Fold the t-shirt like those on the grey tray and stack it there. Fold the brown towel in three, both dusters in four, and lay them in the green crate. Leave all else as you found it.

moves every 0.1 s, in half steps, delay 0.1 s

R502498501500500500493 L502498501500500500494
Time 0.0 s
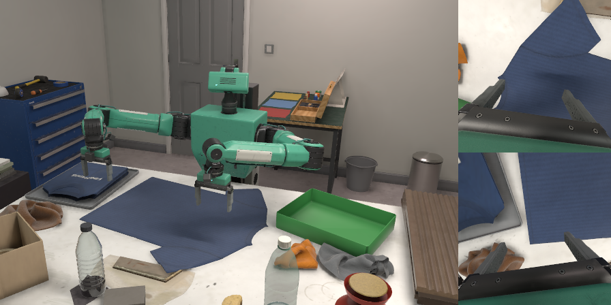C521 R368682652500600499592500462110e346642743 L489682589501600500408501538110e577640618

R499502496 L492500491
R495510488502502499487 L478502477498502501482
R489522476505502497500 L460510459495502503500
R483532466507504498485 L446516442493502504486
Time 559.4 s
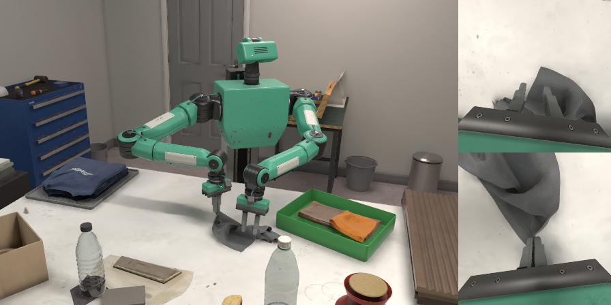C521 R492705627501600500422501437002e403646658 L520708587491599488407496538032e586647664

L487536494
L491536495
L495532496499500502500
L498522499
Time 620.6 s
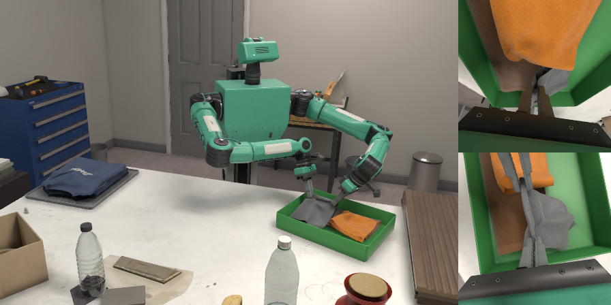C521 R590700652522591465439485423004e492645635 L610701637452585521439485422011e672652711

hold
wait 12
R494486498 L494486498501500498500
R491472495502500499500 L491472495503500497500
R486458490506500495500 L486456490506500495500
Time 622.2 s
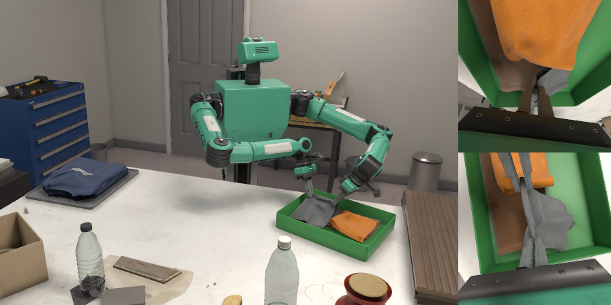C521 R590698652522591465439485422004e491644635 L610699636452585522439486422011e672651710

R484448485508500494500e468472488 L483446487506500495500
R484440485508500494500e468468488 L480438484506500495500
R482436482506500495500e469472491 L482434482508500494500
R482434482506500495500 L480434482506500495500
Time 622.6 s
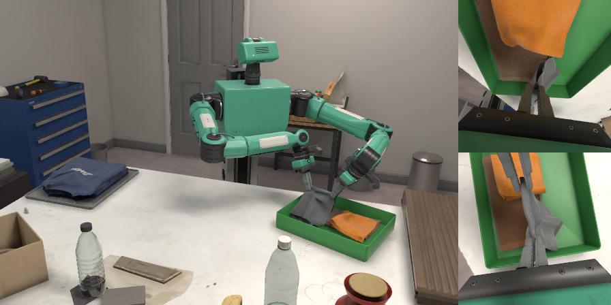C521 R586685648526592470438492422004e484638632 L606686632456586527438493421011e668645703

R481432480506500495500 L480432482503500497500
R481430480505500497500 L479430481505500497500
R479430479503500497500 L479428479506500495500
R480432477503502497500 L479432479504500495500
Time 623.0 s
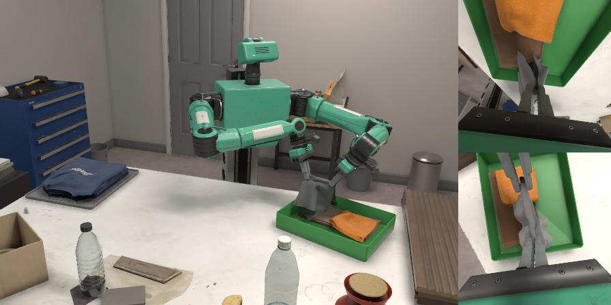C521 R583672644529592474438497421004e478631631 L602672628458586529438497421011e663638695

R481436480505500497500 L479436481503500497500e474452467
R484448485503500497500 L483448487502500499500e482444476
R488460490 L488460490
R493478496 L493478496
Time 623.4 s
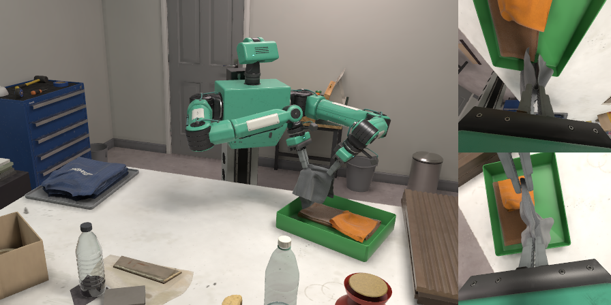C521 R579659639531592476438500422004e473627631 L599660624460586531438500421011e660628690

R499492498500500500500 L498492499500500500500
L499500502
hold
R497498503
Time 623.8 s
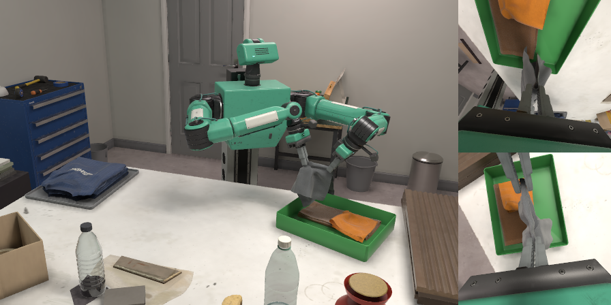C521 R579658639531592476438500422004e473626631 L599659623460586531438500421011e659628690

hold
hold
hold
hold
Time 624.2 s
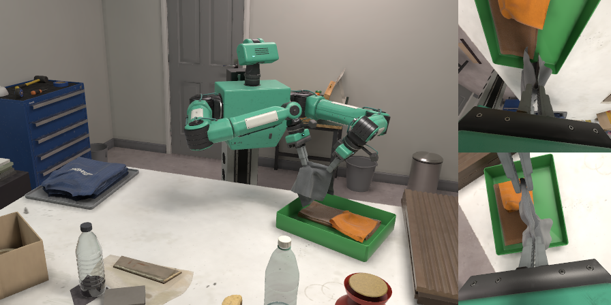C521 R579658639531592476438500422004e473626631 L599659623460586531438500421011e659628690

hold
hold
hold
hold
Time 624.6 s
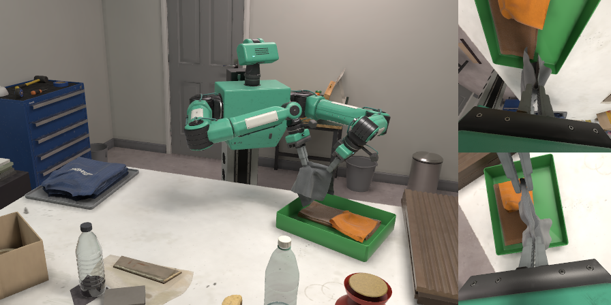C521 R579658639531592476438500422004e473626631 L599659623460586531438500421011e659628690

B500500490
B500500473
B500500458
B500500453
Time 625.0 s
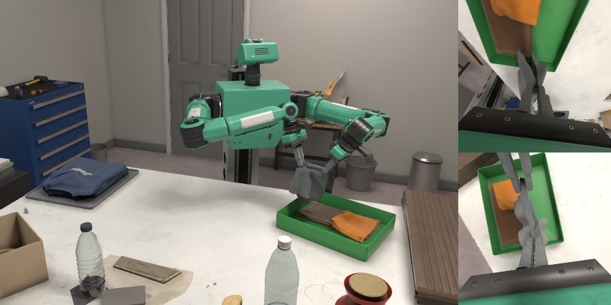C521 R570658635529592474432500426004e464626635 L588659618462586534433500426011e653628680

R496498501 L496496501501500498500 B500500459
B500500474
hold
hold
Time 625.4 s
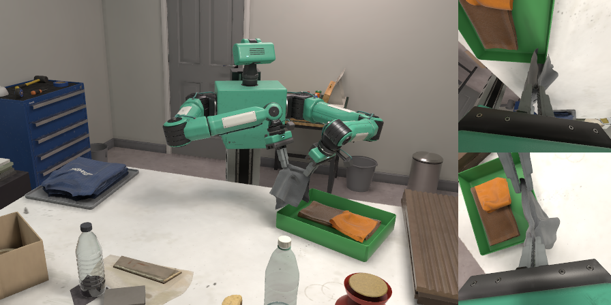C521 R558658632527592471427500432004e453626640 L575658613466586538427501432011e646628669

hold
hold
hold
hold
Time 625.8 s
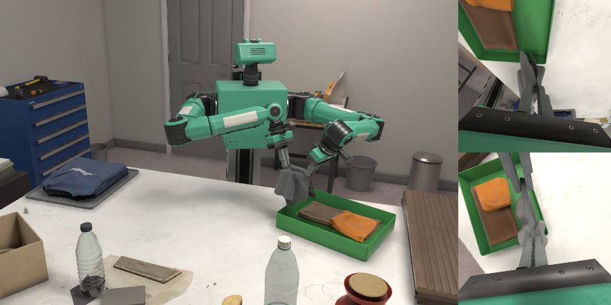C521 R559658632527592471427500432004e453626640 L576658613465586537427500432011e646628669

hold
hold
hold
hold
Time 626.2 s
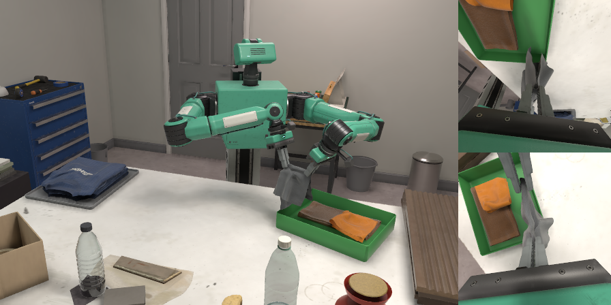C521 R559658632527592471427500432004e453626640 L576658613465586537427500432011e646628669

hold
R489498501 L489498501
R479498500 L481498501
R467498498500498500500 L468498501500498500500
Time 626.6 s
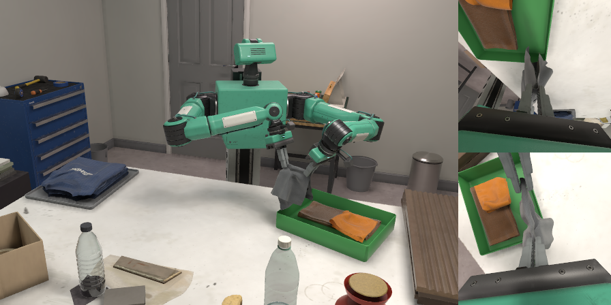C521 R557658632527592471427500432004e451626641 L574658613465586537427500432011e645628669

R459498498 L460498501498496499500
R449498495499498498500 L452498498
R443498495499496498500 L447498497498496499500
R435500493500496500500 L439500496
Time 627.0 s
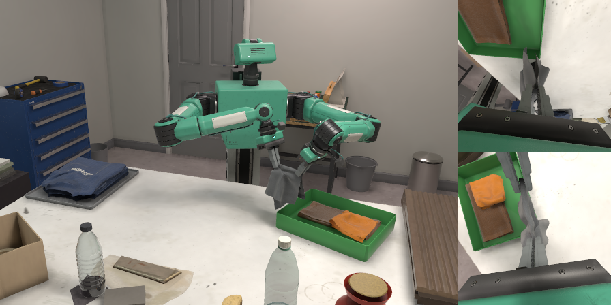C521 R547658630528591471428500430004e440628643 L564659613465587536429500430011e640628666

R431500494500496500500 L435500495501496498500
R429500493500496500500 L432500496499494498500
R427500493500496500500 L430500498498494499500
R429500493498494499500 L430500496498496499500
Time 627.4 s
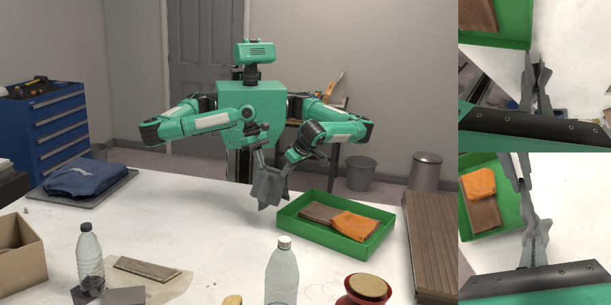C521 R531658628529591472431500428004e424630648 L549659611465587534431501427011e631628661

R430500491499494498500 L433502494498496499500
R430502491501496498500 L435502495498494499500
R433502493500496500500 L437502496498494499500
R440500492498496499500 L443502495498494499500
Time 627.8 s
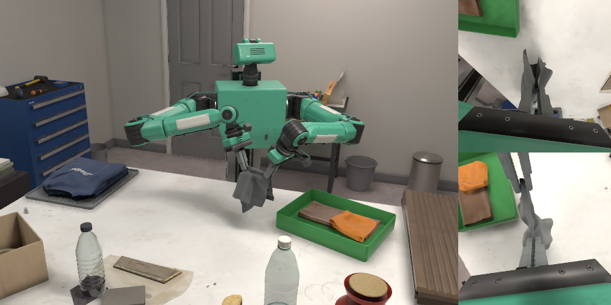C521 R515659626532591473434501425004e409632657 L535660610464588532434501425011e620627657

R442502493498496499500 L445502496498494499500e455494484
R445502494498494499500 L447502495498496499500e453494488
R450502493498494499500 L451502496498496499500e453498488
R452502494498496499500e458502535 L456502495498494499500e461498490
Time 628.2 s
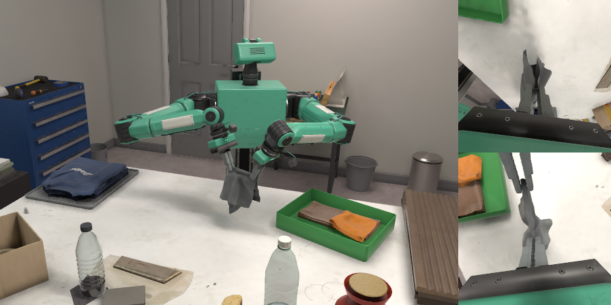C521 R503660624533590473437500422004e398633665 L522661608464588530437501422011e610626654

R456502493501496498500 L460502494498494499500
R462502495500496500500 L462502495
R464504493500498500500 L464506495500498500500
R466506494 L466508494
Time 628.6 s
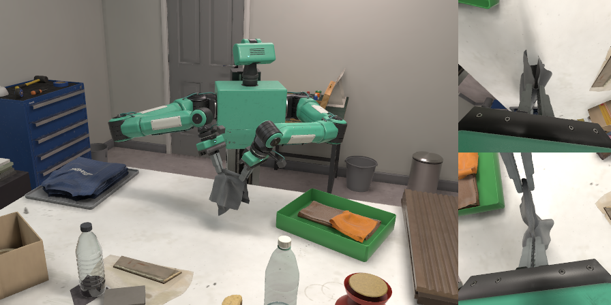C521 R493661622535590474439500421004e391633672 L513662606464589528439501421011e602626653

R466508494 L466508494
R466508494 L466510494
R466510494 L468512495
R468514495 L468514495
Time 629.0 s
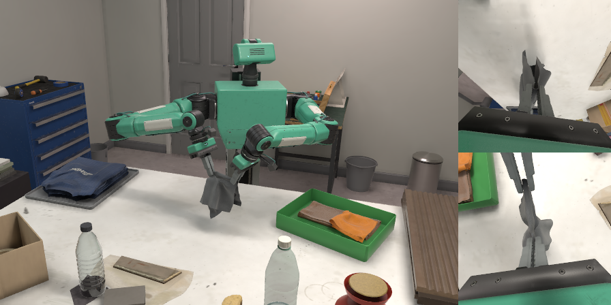C521 R485663620535590474439500421004e386634678 L505665604464589529439501421011e594627652

R471516493 L471516493
R471518493 L473518494
R475518494 L475518494
R478518496 L478518496
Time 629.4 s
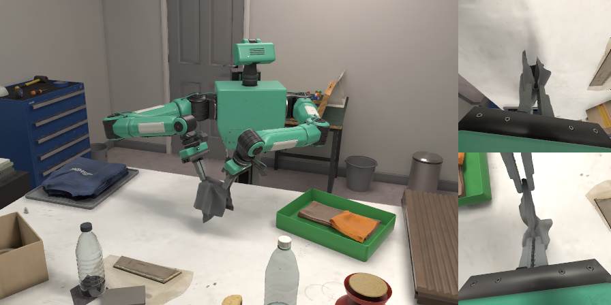C521 R478668618535590474439500421004e383636683 L498669602464589528439501421011e586628652

R480520498 L482520497
R484520499 L484522497
R488520498 L488522498
R492520500 L492520500
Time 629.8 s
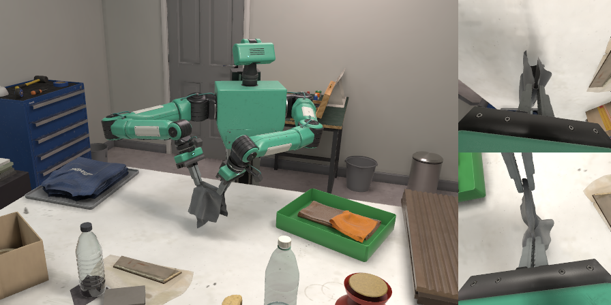C521 R474672617535590474439500421004e381637686 L494674601464589528439501421011e580630652

R496520501 L498518499
R499522504498500501500 L501520502498498501500
R503520505 L503520505
R503512505 L505512506
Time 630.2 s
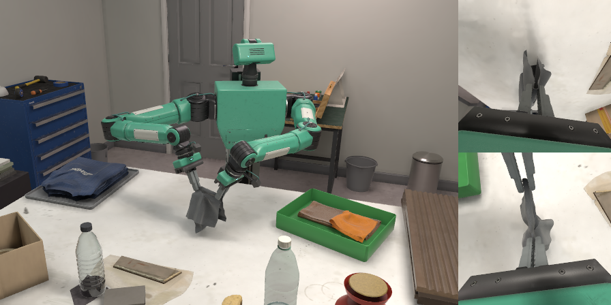C521 R474678617534590473439499421004e380639687 L494679601463589527440500420011e581633652

hold
hold
hold
hold
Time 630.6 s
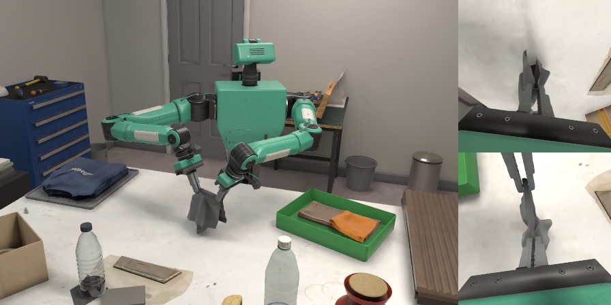C521 R474678617534590473439499421004e380639688 L494680601463589527440500420011e581633652

hold
R503496503 L504498501
hold
L503496503
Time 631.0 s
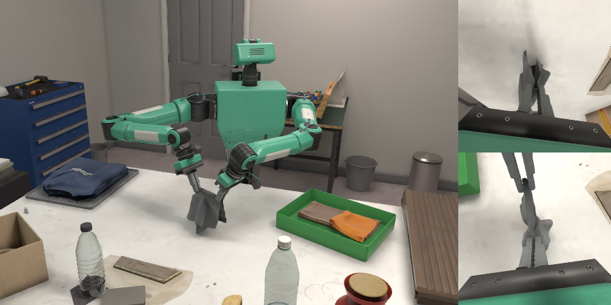C521 R474678617534590473439499421004e380639687 L494680601463589527440500420011e581633652

hold
hold
L503498503
R503502503 L503504503498500501500
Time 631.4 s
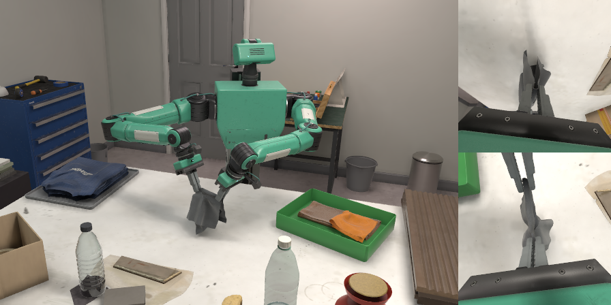C521 R474678617534590473439499421004e380639687 L494679601463589527440500420011e581633652

R504514507498500501500 L504516507
R505524510 L507524511498500501500
R507528512498500501500e499502502 L509528513
R506528514497500503500 L509528513498500501500
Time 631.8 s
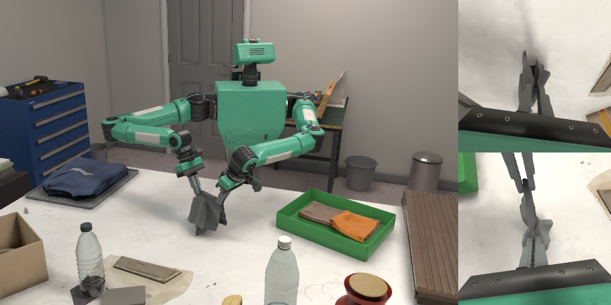C521 R475684619534590471439497421004e380640688 L495686603462589526440498420011e585636652

R506528514 L508528515497500503500
R507528517498500501500 L508526515
R507524517498500501500 L508524515498500501500
R507522517497500503500 L510522516498500501500
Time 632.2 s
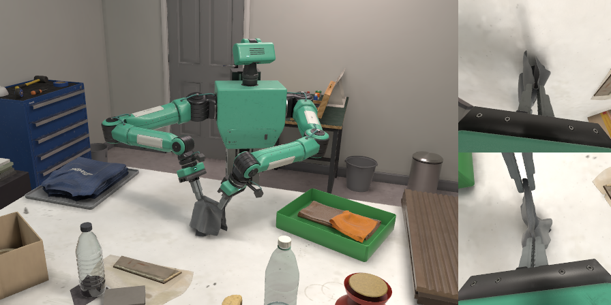C521 R476690622532590470439495421004e380641689 L496691606461589524440495420011e589641653

R509520517497500503500 L512520516497500503500
R511518518497500503500 L514520517497500503500
R513518519497500503500 L513518519495500503500
R515518519497500503500 L515516519495500503500
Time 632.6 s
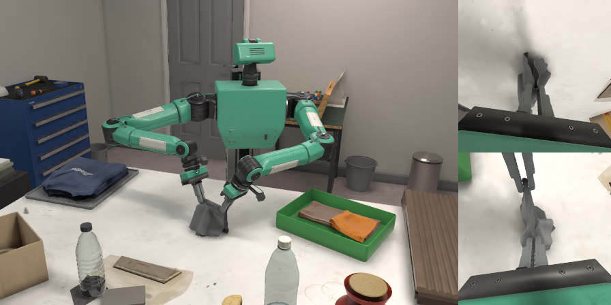C521 R478694625530590468439492421004e380643689 L498696609459589522440492420011e596644653

R515516521495500503500 L517516520497500503500
R515516521 L516516522497500503500
R516516522497500503500 L518516522
R518516522497500503500 L518516522497500503500
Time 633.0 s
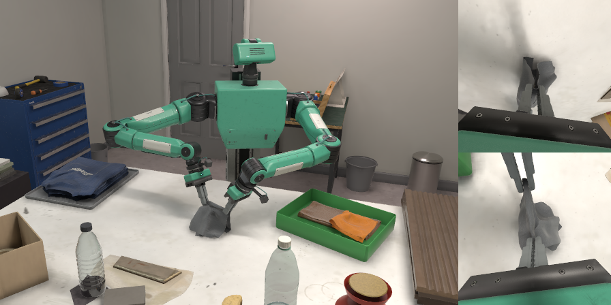C521 R481699629529589465439489421004e381646688 L502700614457588520440489421011e603647655

R518516522497500503500 L519516520495500503500
R516516522497500503500 L519516520495500503500
R516514524495500503500 L516514522
R516516524495500503500 L518516522498500501500
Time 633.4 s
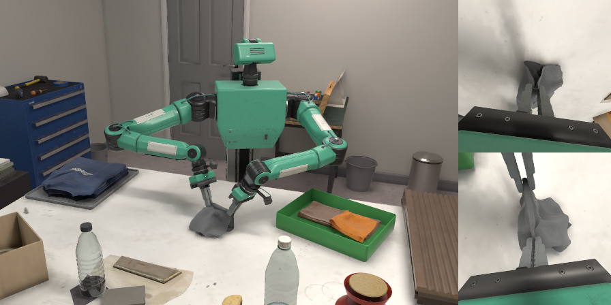C521 R485702634527589463440485422004e383649686 L505704618455588517440485421011e610650657

R516516522497500503500 L517516520497500503500
R516516522 L517516520
R515516521497500503500 L516516522498500501500
R516516524 L518516522496500501500
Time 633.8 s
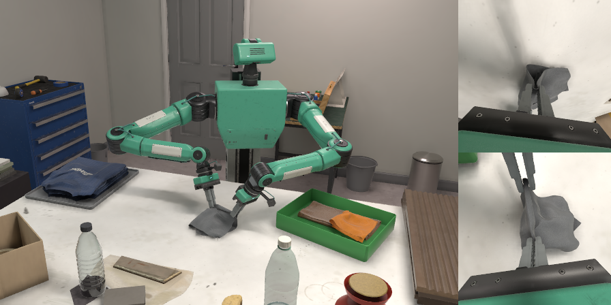C521 R488707638525588461440483422004e385652685 L509708622454587516441483421011e615652659

R516514524498500501500 L518514522
R516514522498500501500 L519514520498500501500
R516516522497500503500 L516516522497500503500
R516514524e514512488 L516514522
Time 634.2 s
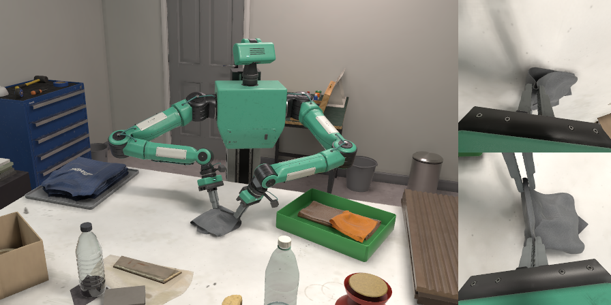C521 R492710642524588459440480422004e387656683 L512712627453587514441480422011e621655661

R516512524498500501500 L517512520498500501500
R515510521497500503500 L517510520498500501500
R513510519 L515510519498500501500
R513510519499500502500 L513510519
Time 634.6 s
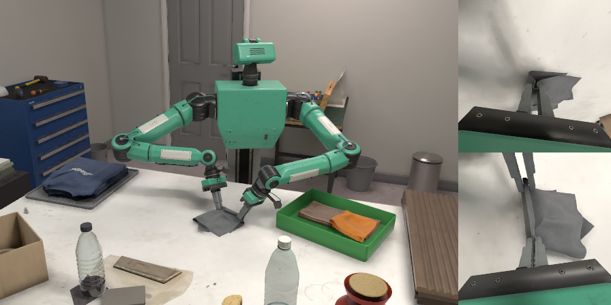C521 R495713646523588458440478423004e390659681 L515715631452587512441478422011e626656663

R512508516498500501500 L514508517498500501500
R510506516498500501500 L512506514
R509504513 L509504511498500501500
R507504511499500502500 L508504509
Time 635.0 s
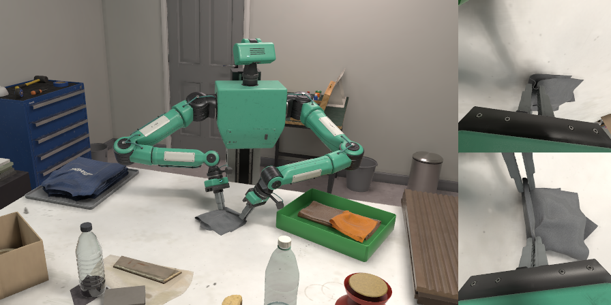C521 R497715649522587457441477423004e392662680 L518717634451586511441476423011e629658665

R505502510 L508504507
R504500507 L507502506
hold
hold
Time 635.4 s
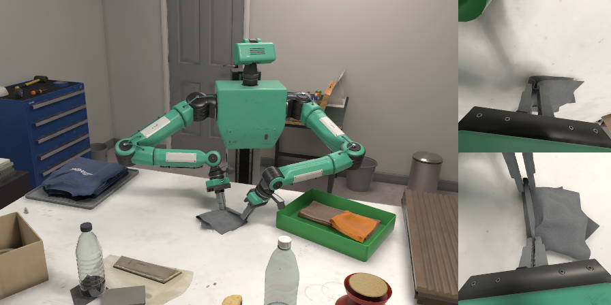C521 R498716650522587457441477423004e393663680 L518717635451586511441476423011e630658666

hold
R501498504498500501512 L501494504500500500510
R502496507498500501525 L500490508500500500517
R504494507 L503490511
R506490508500500500503 L505490512500502500503
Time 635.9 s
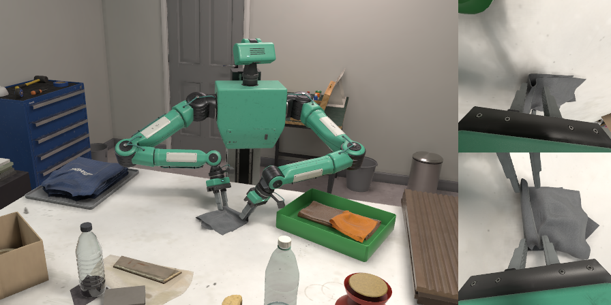C521 R498715651522587456441476423029e394664679 L519716636451586511441476422028e631657666

R510480509503500497500 L507482511502502499500
R507470511507500496500 L508470509506500495500
R493462510512500495500 L508458502505498489500e489460482
R476458511517500493503 L507452492506498481503
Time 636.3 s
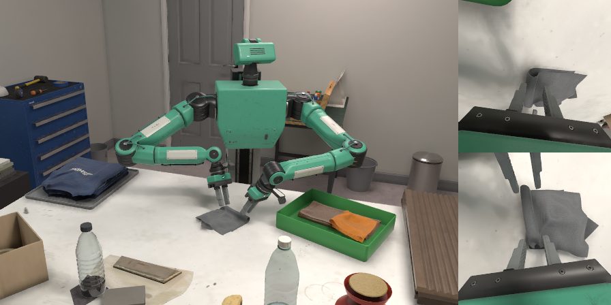C521 R499710653524589461440482422032e393661679 L520710637454588514441481422032e631653665

R466454509521500492500 L502452486507498477500
R460456507521502494500 L497456482505498476500
R457460504518502495500 L494468479505498476500
R453462503516500496500 L492480479505500476500
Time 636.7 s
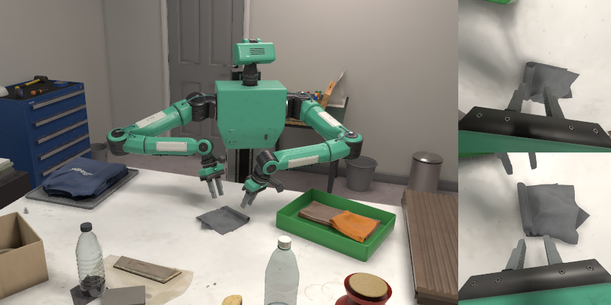C521 R490701654529592474439496421035e383650687 L520702632471594517440496420035e622642658

R448466499512500502500 L488490478498500479500
R443468493507500504503e470456539 L484498476493500481503
R441470488505500506500 L476504474490500484500
R436470485504500507500 L469506472488500484504
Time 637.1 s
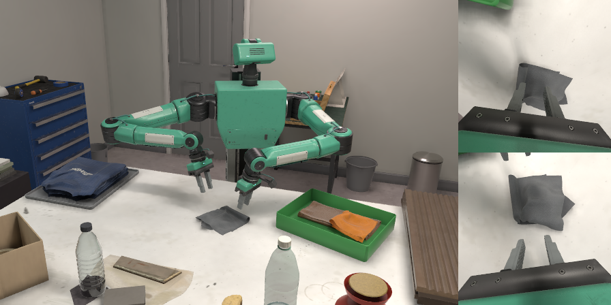C521 R477694653527594480439500421038e375641697 L515701627485598514439502420035e610637654

R429474479504500507500 L462512472490500484500
R426476476505500506500 L456520472490500484505
R426480474505500506500 L454526472490500484500
R433484474505500506503 L456526474489500486500
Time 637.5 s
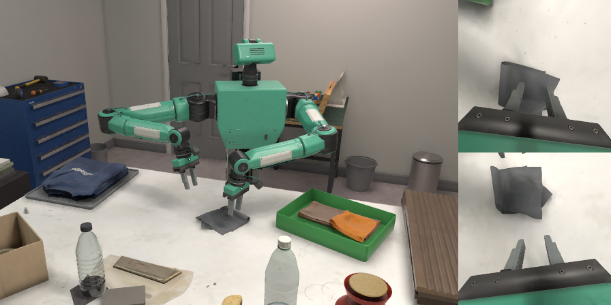C521 R461689647522596484439501421038e370635707 L506706620497600507440504420040e592636652

R448486478503500505500 L464524481493500489500
R465492485501500504500 L477518487495500494500
R481496494 L489510495497500497500
hold
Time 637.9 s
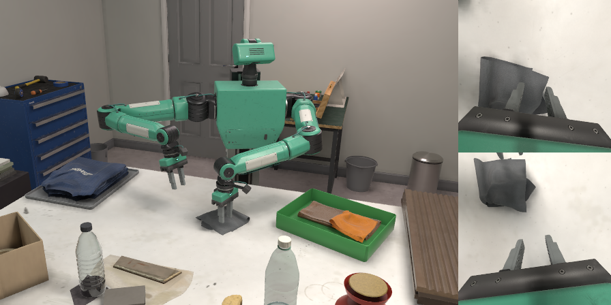C521 R452687643520597485439500421041e369633711 L500710616503600503440504420040e582637653

hold
hold
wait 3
L499498502
hold
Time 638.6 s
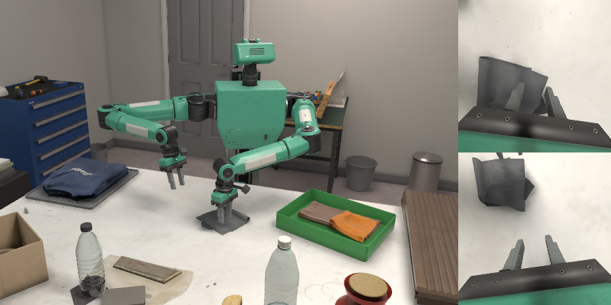C521 R452687643520597485439500421041e369633711 L500710616503600503440504420040e582637653

hold
hold
L492512491499508502497
L484526483499514502500
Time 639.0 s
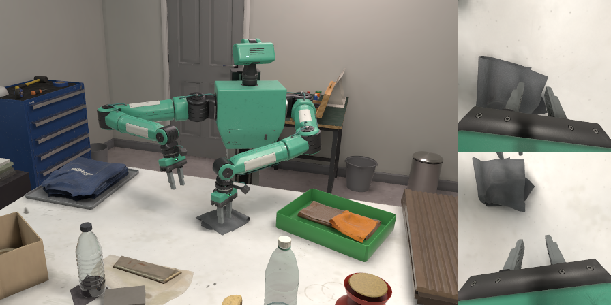C521 R452687643520597485439500421041e369633711 L498712615503600503437504423037e580638653

L487534488498512499497
L495536494498508499500
L502524501
hold
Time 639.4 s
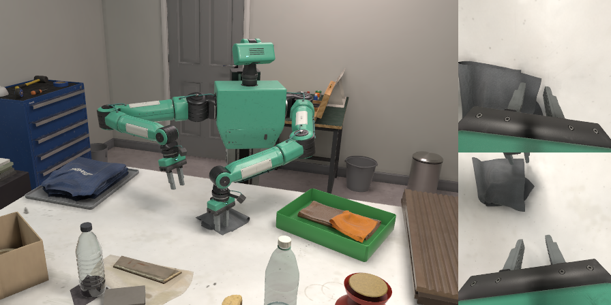C521 R452687643520597485439500421041e369633711 L497718613503600502433504426035e576642654

hold
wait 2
L501500502
L501504502
L501508502
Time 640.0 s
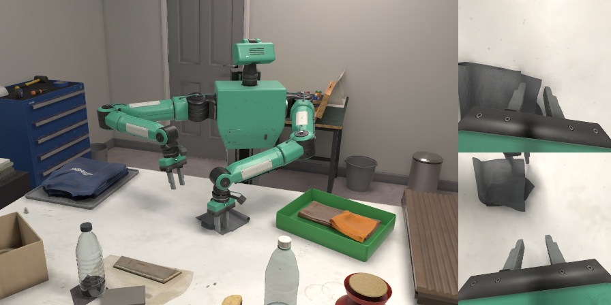C521 R452687643520597485439500421041e369633711 L497719613503600502433503426035e576642654

L501508502
L503506503
L503506503
L502506501
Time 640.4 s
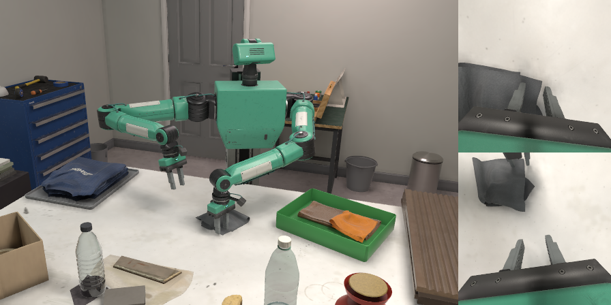C521 R452687643520597485439500421041e369633711 L497721614503600502433503426035e576643654

L502506501499500502495
L503506503
L505506506500500500495
L505506506498500501500
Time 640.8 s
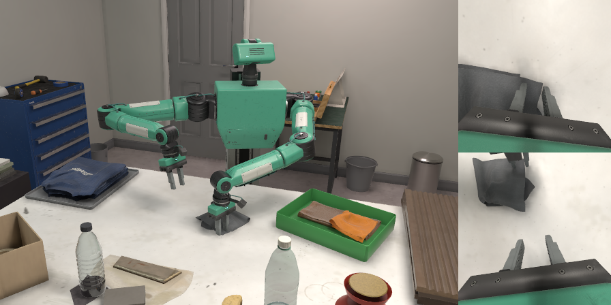C521 R452687643520597485439500421041e369633711 L497722614502600502433503426025e576644654

R502498501 L505506506497500503495
L506506508497500503500
L507508506495500503495
L507506506494500505500
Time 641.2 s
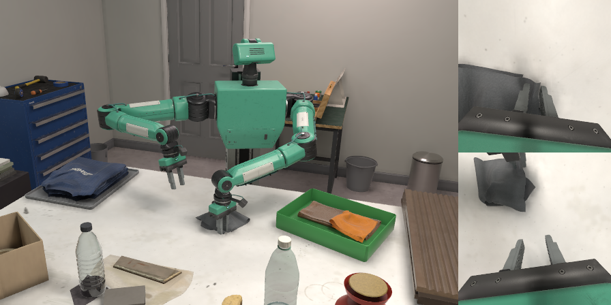C521 R452687643520597485439500421041e369633711 L498722614501600500433500426015e579644654

L507506506494500505495
L508508507495500503500
L507508506497500503497
L507508506497500503500
